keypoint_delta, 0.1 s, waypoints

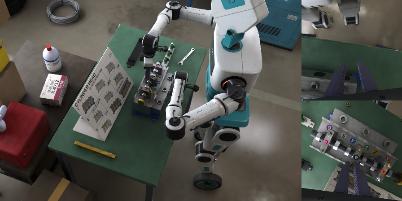R 45 1535 1208, -1 100 0, 0 0 -100, 12. L 200 1597 1039, 0 100 1, -5 1 -100, 32. Base. Camera 2517, 3 83 56, 100 -4 0

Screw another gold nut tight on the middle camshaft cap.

R500500499514499485487499519 L501501501498499499499500499 B500500500
